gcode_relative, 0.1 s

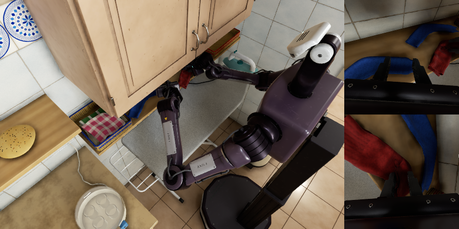R 636 -134 1168, 61 -20 -76, 73 -23 65, 24. L 618 94 1229, 75 -43 -50, -50 -87 0, 44. Base. Camera -4 674 2140, 41 -42 -81, -73 -68 -2

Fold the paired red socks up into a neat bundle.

T1 G91 G1 X-2.9 Y0.5 Z1.1
